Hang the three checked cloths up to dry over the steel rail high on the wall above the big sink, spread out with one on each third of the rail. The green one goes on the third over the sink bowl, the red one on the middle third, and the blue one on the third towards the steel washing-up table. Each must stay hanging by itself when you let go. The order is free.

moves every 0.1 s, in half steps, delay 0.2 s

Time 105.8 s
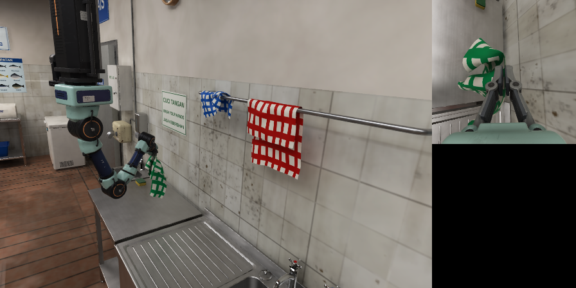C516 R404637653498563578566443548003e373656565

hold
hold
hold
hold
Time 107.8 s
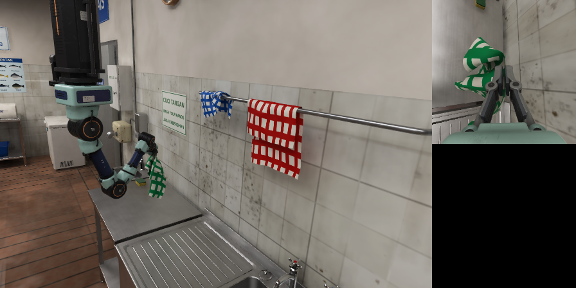C516 R404637653498563578566443548003e373656565

hold
hold
hold
hold
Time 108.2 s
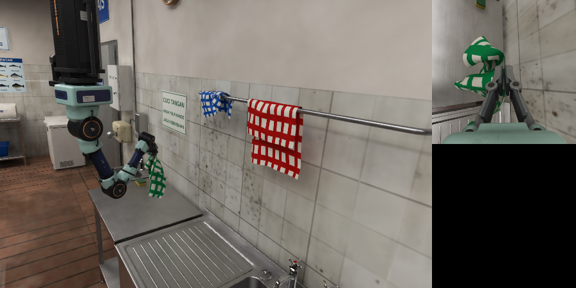C516 R404637653498563578566443548003e373656565

B499500500
B496501500
B492503500
R500500500 B487505500
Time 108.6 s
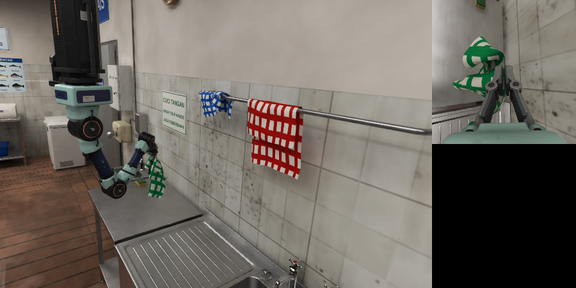C516 R404637652498563578566443548003e374656565

B482507500
B478508500
B474509500
B470511500
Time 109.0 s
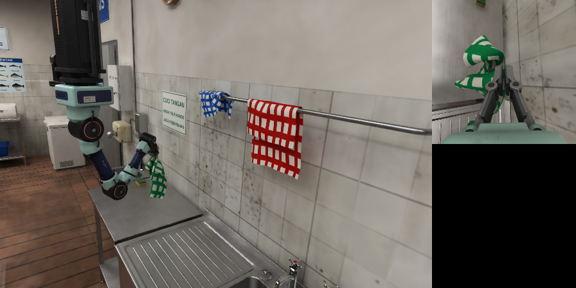C516 R408637647498563578566443548003e378656559

B465513500
B462514500
B458515500
B454516500
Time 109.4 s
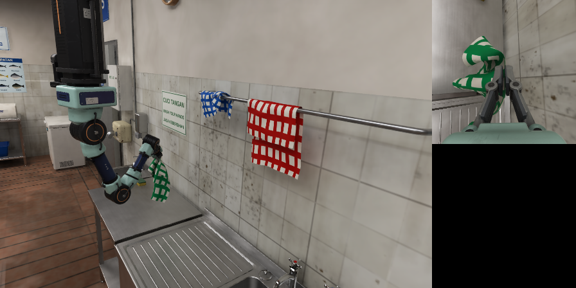C516 R416637636498563578566443548003e386656547

B451518500
B447519499
B444521499
B441521500
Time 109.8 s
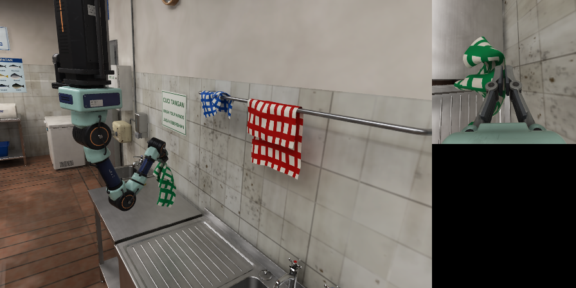C516 R428637619498563578566443548003e399656529

B438523500
B436523500
B434524500
B431525500
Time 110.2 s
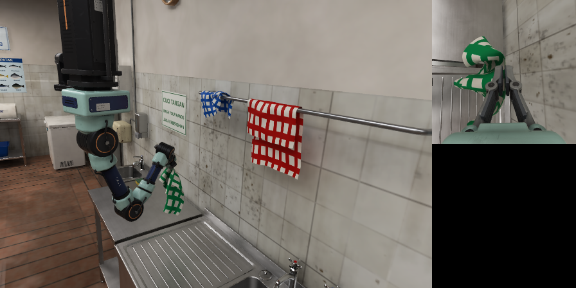C516 R442637600498563578566443548003e411656513

B430525500
B428526500
B428526500
B428526499
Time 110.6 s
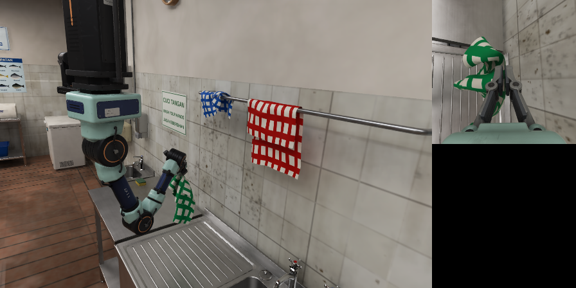C516 R462637573498563578566443548003e433656482

B426527499
B427527500
B426527500
B426527500
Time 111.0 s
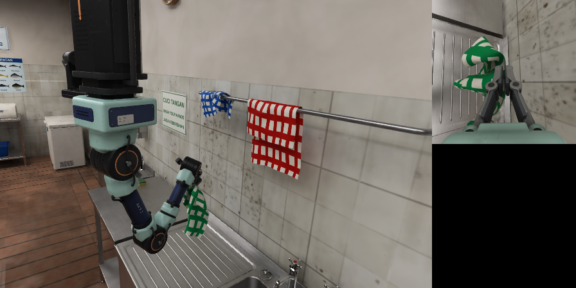C516 R478637550498563578566443548003e447656462

B426526500
B428526500
B429526500
B430526500
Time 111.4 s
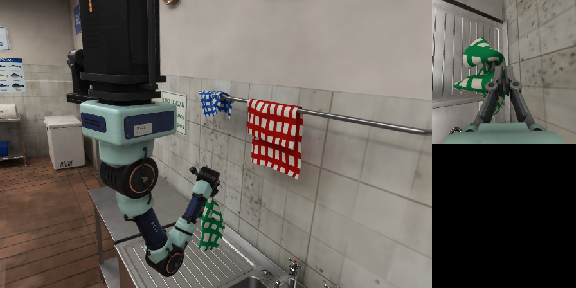C516 R500637520498563578566443548003e471656429

B431525500
B435523499
B436523499
B438522500
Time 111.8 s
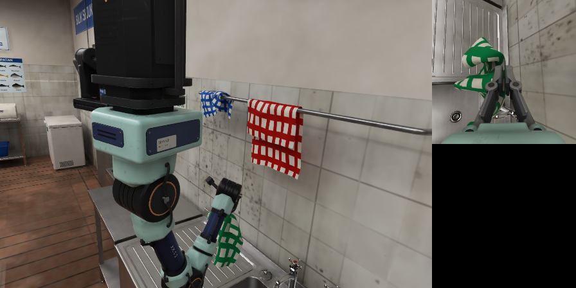C516 R517637495498563578566443548003e488656405

B441521500
B445520500
B448519500
B452518500
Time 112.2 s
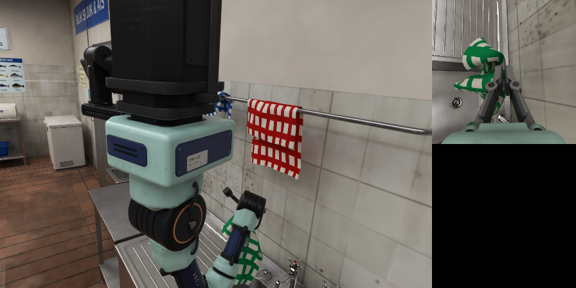C516 R533637473498563578567443548003e504656383

B455516500
B457515500
B462514500
B467512500
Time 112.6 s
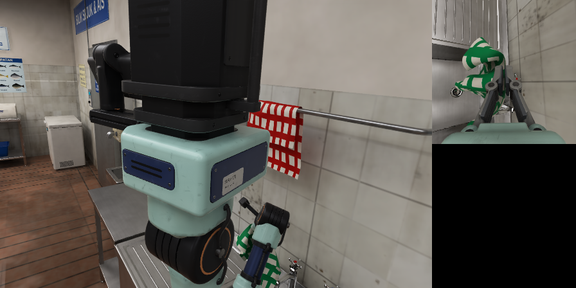C516 R546637456498563578566443548003e516656366

B470511500
B474509500
B479508500
B484506500
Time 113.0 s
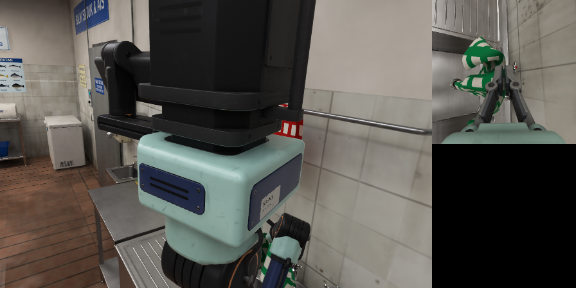C516 R554637444498563578566443548003e524656355

B489504500
B493503500
hold
hold
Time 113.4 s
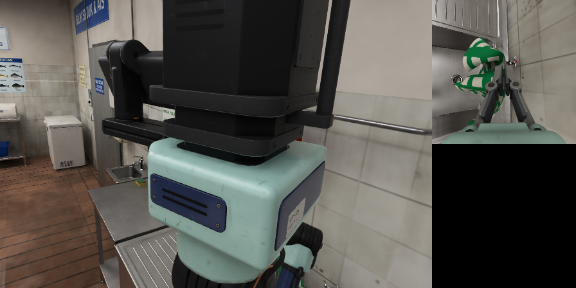C516 R558637438498563578566443548003e527656351

hold
hold
hold
hold
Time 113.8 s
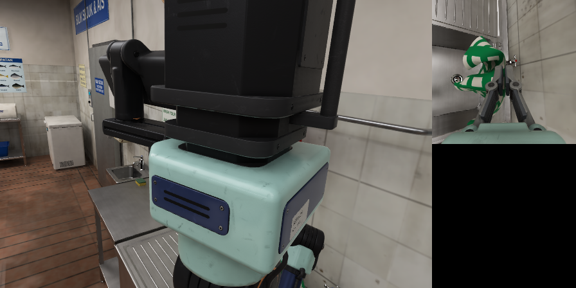C516 R558637438498563578566443548003e527656351

hold
hold
hold
hold
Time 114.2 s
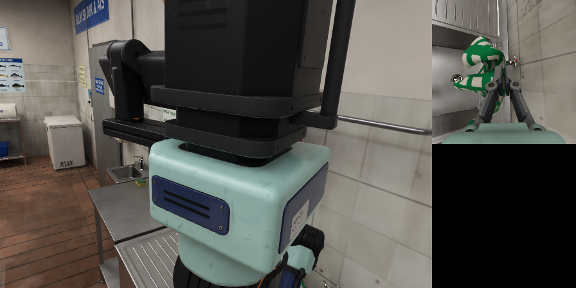C516 R558637438498563578566443548003e527656351

hold
hold
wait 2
R507476499504500496500
R514446497507500490500
